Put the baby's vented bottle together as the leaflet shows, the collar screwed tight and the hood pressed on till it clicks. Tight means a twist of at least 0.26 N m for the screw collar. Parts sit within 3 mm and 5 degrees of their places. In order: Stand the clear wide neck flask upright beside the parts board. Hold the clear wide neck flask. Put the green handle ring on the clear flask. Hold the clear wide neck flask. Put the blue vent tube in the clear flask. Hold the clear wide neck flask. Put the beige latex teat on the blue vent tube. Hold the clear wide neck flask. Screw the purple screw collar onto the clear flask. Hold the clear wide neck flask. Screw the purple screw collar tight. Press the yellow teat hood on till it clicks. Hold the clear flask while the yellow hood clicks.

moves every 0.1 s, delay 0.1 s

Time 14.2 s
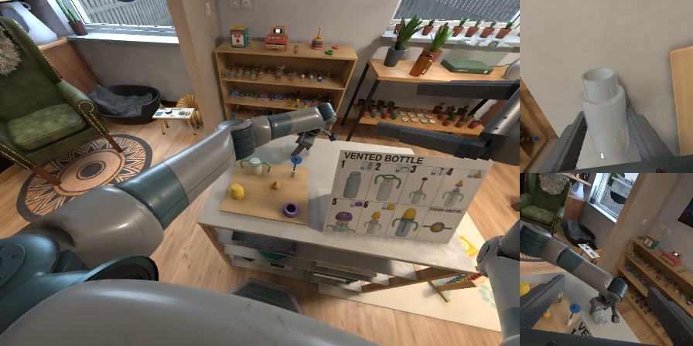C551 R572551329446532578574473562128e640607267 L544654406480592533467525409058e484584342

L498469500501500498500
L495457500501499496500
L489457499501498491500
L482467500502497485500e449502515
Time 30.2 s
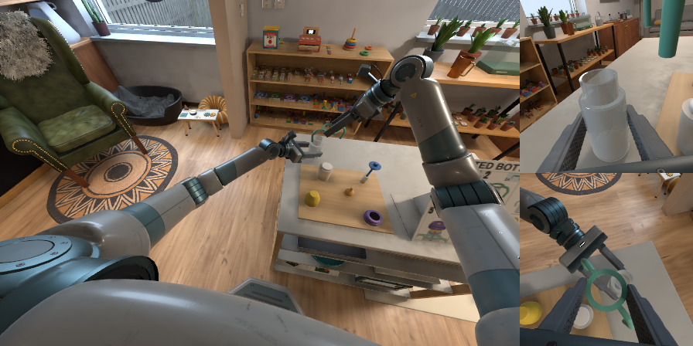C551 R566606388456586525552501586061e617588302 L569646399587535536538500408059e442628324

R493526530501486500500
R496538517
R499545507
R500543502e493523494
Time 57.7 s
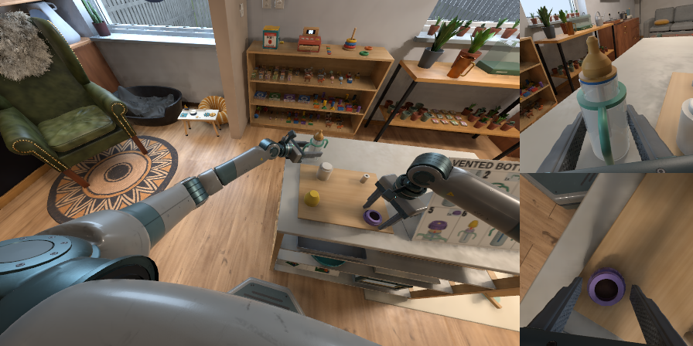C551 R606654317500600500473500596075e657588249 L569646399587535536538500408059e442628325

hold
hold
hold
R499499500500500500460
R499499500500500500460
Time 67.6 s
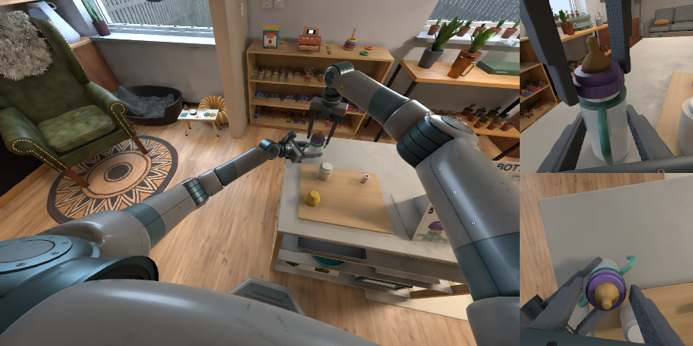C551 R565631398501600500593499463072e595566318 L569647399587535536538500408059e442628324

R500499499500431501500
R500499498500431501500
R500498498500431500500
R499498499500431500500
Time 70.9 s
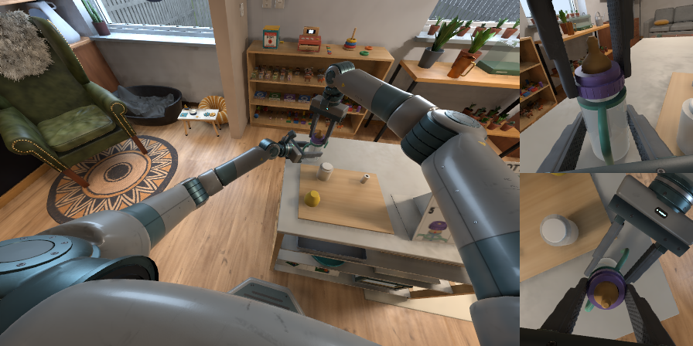C551 R565630398500600500440500580057e596563318 L569646399587535536538500408059e442628324

R500499498500568500500
R500499498500568500500
R500499499500568500500
R500499499500568500500
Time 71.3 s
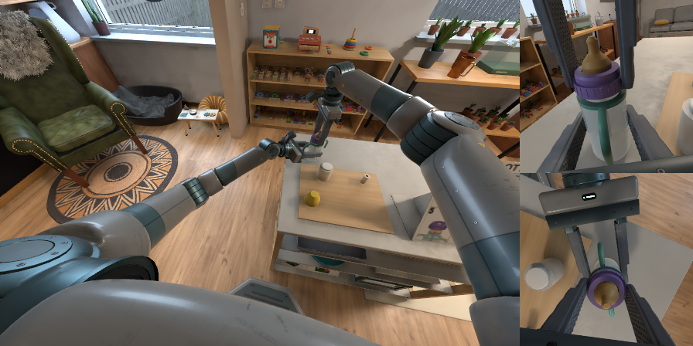C551 R566630398500600500502500600057e596564317 L569646399587535536538500408059e442628324

R500499499500568500500
R499499499500568500500
R500499499501569500500
R500500499501569499500
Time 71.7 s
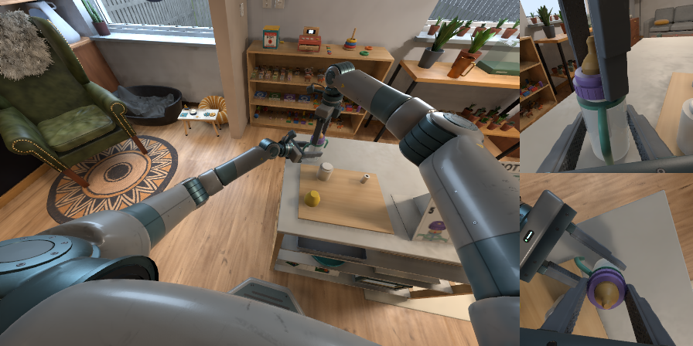C551 R565631398500600500576500564057e596564318 L569646399587535536538500408059e443628324

R500500499501568500500
R500500499500568500500
R500500499500568500500
R500500499500568499500
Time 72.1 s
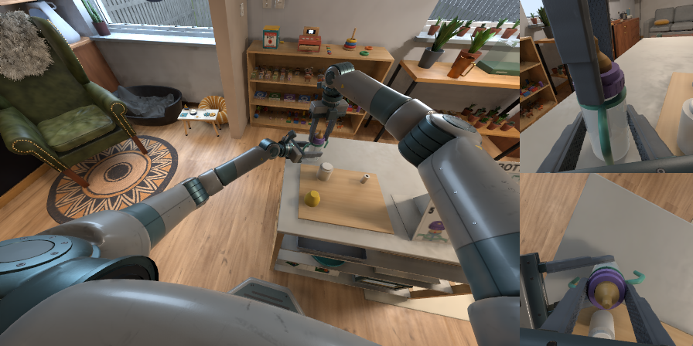C551 R565631398500600500600500504057e596565318 L569646399587535536538500408059e443628324

R500500499500567499500
R500500499501562499500
R501500499501555500500
R501500499501544500500
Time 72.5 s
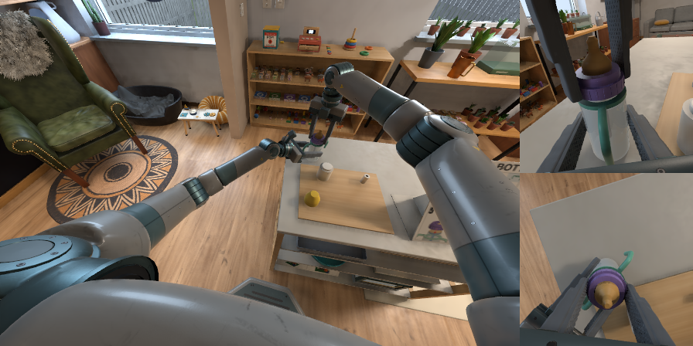C551 R565631398500600500571500430057e595566318 L569646399587534536538500408059e443628324

R501499499500534500500e494505501
R501499499500521500500
hold
hold
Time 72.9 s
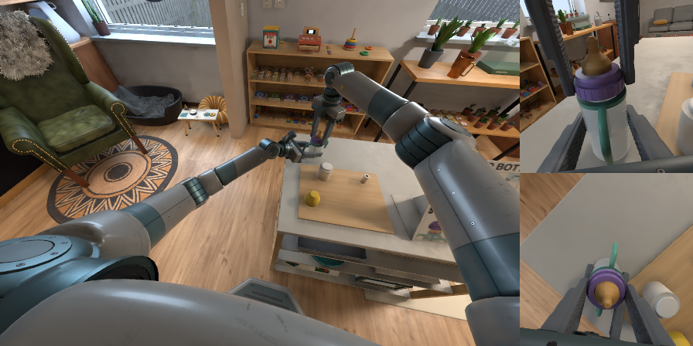C551 R565631397500600499543500410057e595567317 L569646399587535535537500407059e442628324

hold
hold
hold
R501499499501502500518
hold
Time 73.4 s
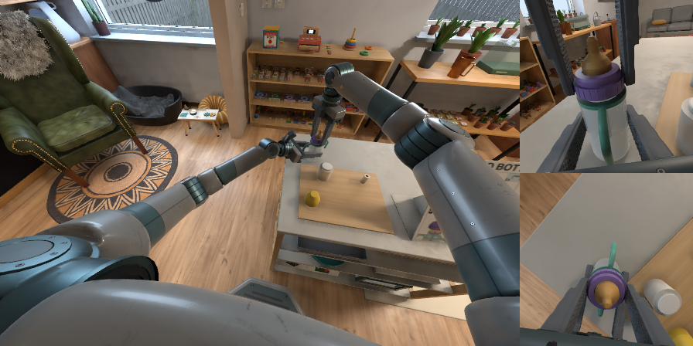C551 R565631397500600499541500409057e595567317 L569646399587535534537500407059e442628324

hold
R500499499500501500500
R499494499
R499483499
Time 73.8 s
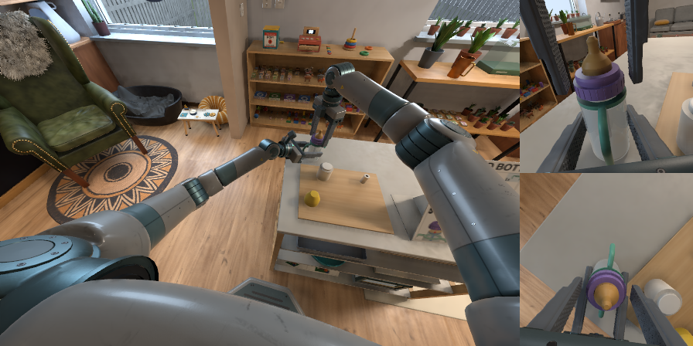C551 R566631398500600500540500408075e595568317 L569646399587534536538500408059e442629324

R499467498
R500450498
R499440492501499499500
R497438481502498497500
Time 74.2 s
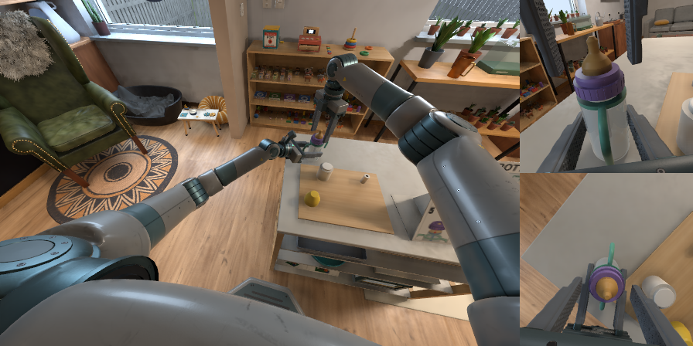C551 R565620398500600500540500408075e596560318 L569646399587534536538500408059e442628324

R494449467503495494500
R492466453504493492500e535477485 Le502499501
R490483443504492490500e540477481
R489496435505491489500e539477480
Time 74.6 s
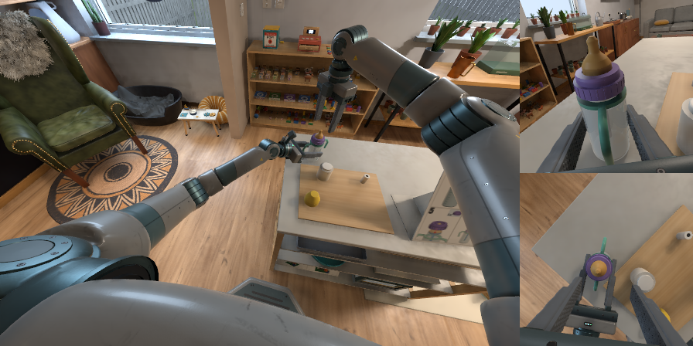C551 R564606390505600504544501410075e603555315 L569646399587534536538500408059e442628324

R488506431505490489500e535479480
R488516431505489489500e527489484
R489524433505489489500e520499488
R489533438506489489500e512508493
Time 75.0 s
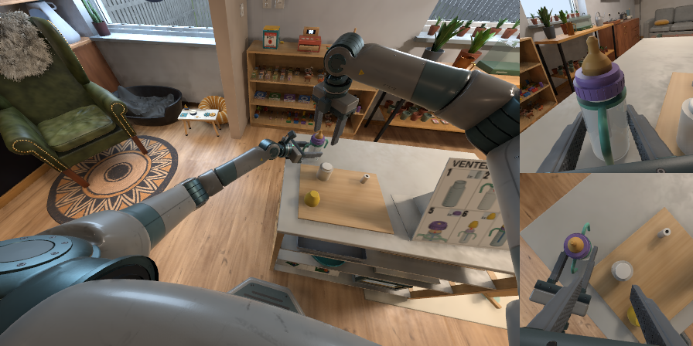C551 R560607367518597514554502416075e617548308 L569647399587534536538500408059e442628324

R489540442506489489500
R489545446507490490500e499516501
R490548449507490490500e495510504
R490550452507490491500e490514507
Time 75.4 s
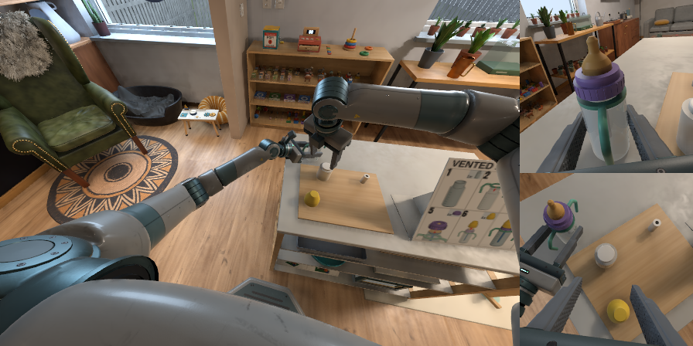C551 R557617351527593523563501422075e619551307 L569647399587535536538500408059e442628324

R491548458506491492500
R493542470
R496532482502497497500
R498520491
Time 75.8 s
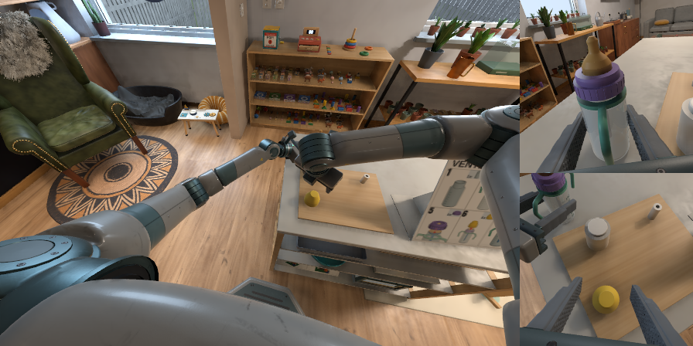C551 R555633338533589533570501429075e615556309 L569647399587534536538500408059e443628324

R499509496500499499500
hold
hold
hold
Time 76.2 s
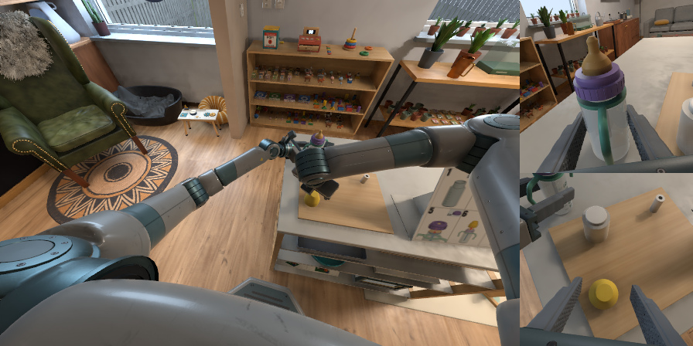C551 R554638336534588534571500430075e614560310 L569647399587534536538500408059e443628324

hold
hold
R501500499
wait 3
R499509499
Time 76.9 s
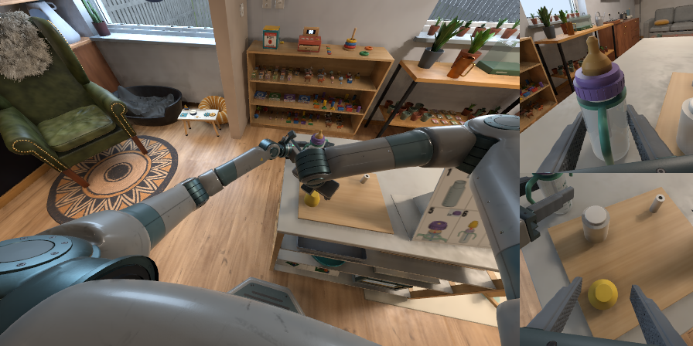C551 R554638336534588534571500430075e614560310 L569647399587534536538500408059e443628324

R498520499500500501500
R498533499e498522499
R499539500e496525499
R499536499
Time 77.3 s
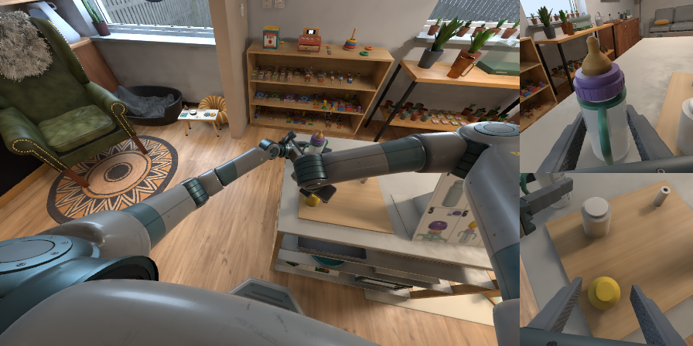C551 R554645336533588534571500430075e614564310 L569647399587535536538500408059e443628324

R499528499
R500517499
hold
R500502499
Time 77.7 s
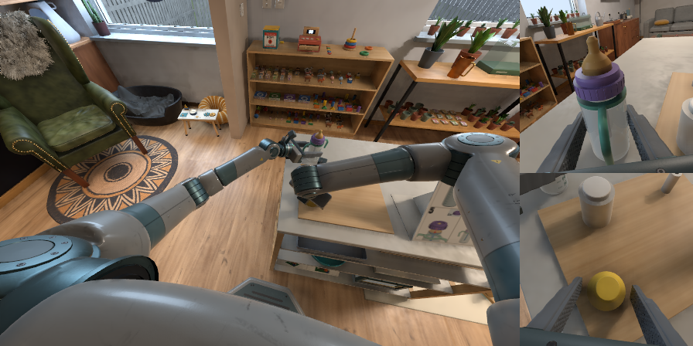C551 R554654336533588534571500430075e613570309 L569646399587534536538500408059e442628324

hold
hold
R500499499500500500460
R500499499500500500460
R500499499500500500460
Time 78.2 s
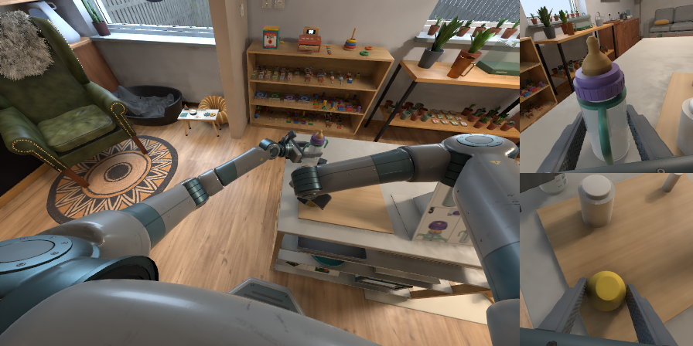C551 R554654336533588534571500430057e613571309 L569646399587534536538500408059e443628324

R500499499500500500490
R500493499500500500490
R500484499500500500490
R500468502501498500500
R501453507500496500500e507464500
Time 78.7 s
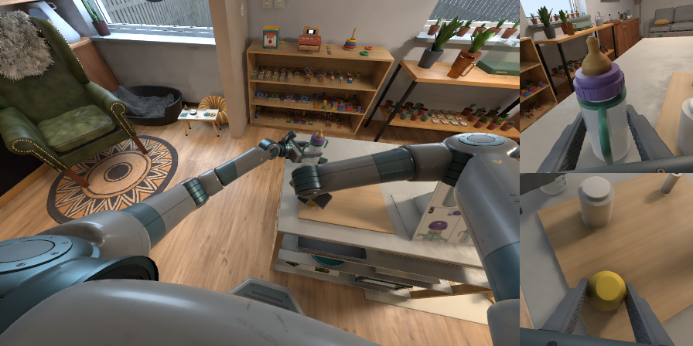C551 R554653336533588534571500430056e613570309 L569646399587534536538500408059e443628324

R502442515500492500500
R503437523500488500500
R505437531500484499500
R507438536500481499500
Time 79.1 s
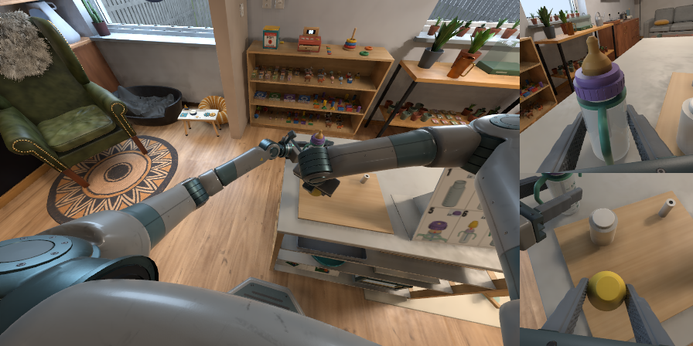C551 R555634342529588537578500437056e618553308 L569647399587534536538500408059e443628324

R507441541500479500500e521458483
R508443544500478500500e522461481
R508448549501477500500e519468482
R510455554501476500500e516477484
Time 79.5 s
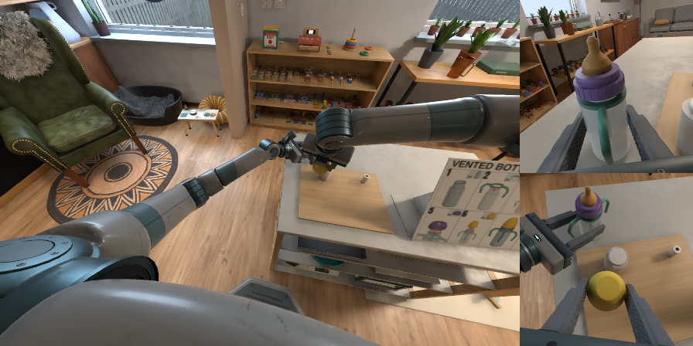C551 R557618353522588541589499454056e622543304 L569647399587535536538500408059e442628324

R511465560501476500500e513488488
R513476564501476501500e508497493
R513486567501476501500
R514492568501477501500
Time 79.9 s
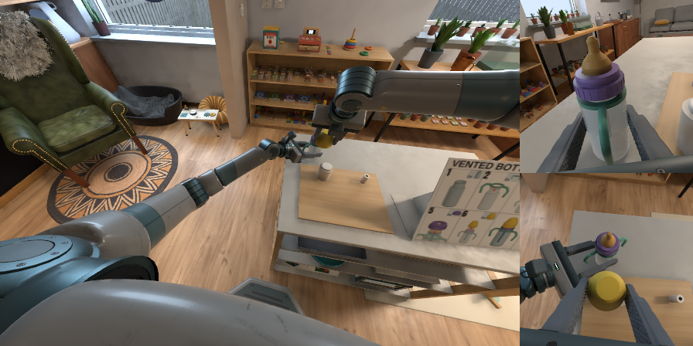C551 R560606372510589545598499478056e627537300 L569647399587535536538500408059e442628324

R513501565502479500500
R512511557502482500500
R509524542502486500500
R505536524
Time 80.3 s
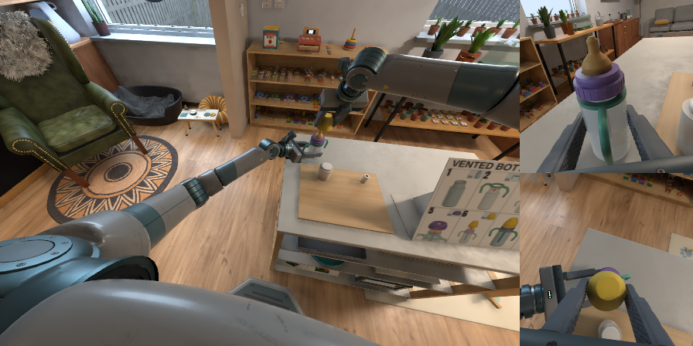C551 R565606395498589546600500504056e625542302 L569646399587535536538500408059e442628324

R502541510e496526506
R500540502e496522505
R499530499
R499518499
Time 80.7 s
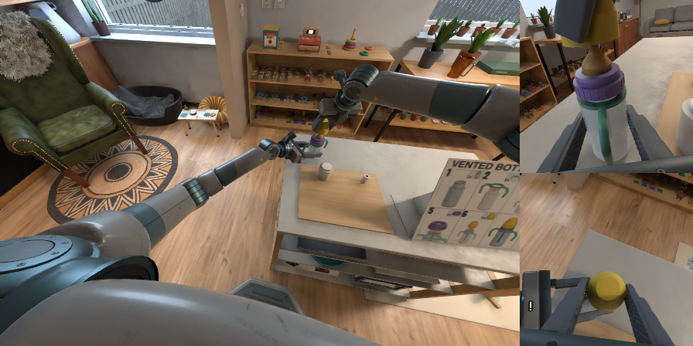C551 R565617399495588547600500509056e624548303 L569647399587535536538500408059e442629324

hold
hold
hold
hold
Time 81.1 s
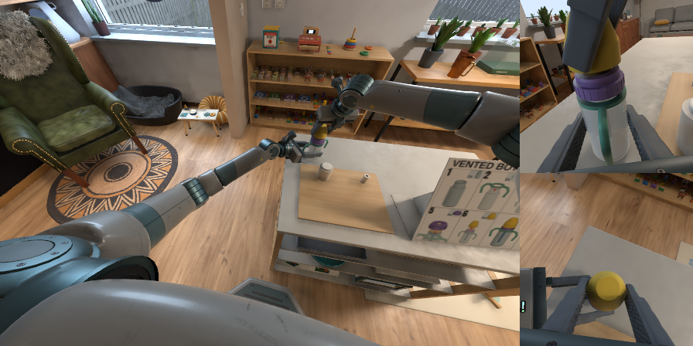C551 R565621399495588547600500509056e624550303 L569646399587534536538500408059e442628324

R499502498
R499506498
R499509498
R499511498
R499511499
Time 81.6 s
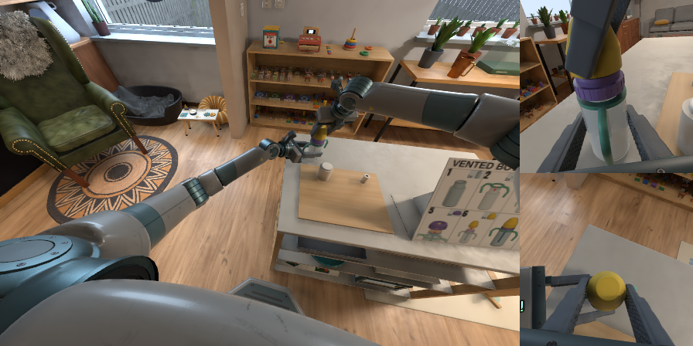C551 R565624399495588547600500509056e624552303 L569646399587534536538500408059e442628324

R500510499
R500507499
hold
R500503499
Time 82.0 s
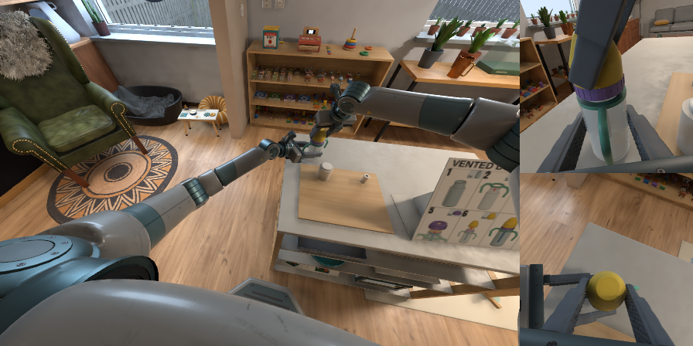C551 R565626399495588547600501509056e624553304 L569646399587534536538500408059e442629324

R500500499
R500498499
R500497499
hold
hold
